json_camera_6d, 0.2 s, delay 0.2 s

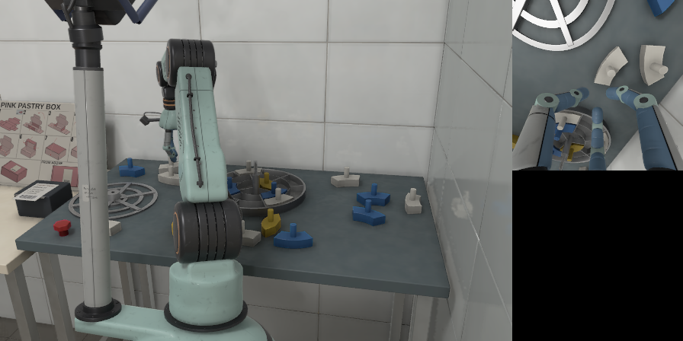R -240 -48 1466, 2 93 37, 42 -34 84, 31, tips 0 -23 146, 20 12 147, -21 12 146. Base. Camera 600, -2 -93 -37
{"arm": {"position": [-0.240, -0.048, 1.466], "rotation": [-0.909, -0.132, 0.395, 0.416, -0.344, 0.842], "gripper": 0.031, "thumb": [0.000, -0.023, 0.146], "index": [0.020, 0.012, 0.147], "middle": [-0.021, 0.012, 0.146]}, "base": [0.000, 0.000, 0.000]}

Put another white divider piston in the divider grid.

{"arm": {"position": [-0.269, -0.034, 1.495], "rotation": [-0.886, -0.157, 0.436, 0.463, -0.342, 0.818], "gripper": 0.031, "thumb": [0.000, -0.024, 0.146], "index": [0.020, 0.012, 0.147], "middle": [-0.020, 0.012, 0.147]}, "base": [0.000, 0.000, 0.000]}
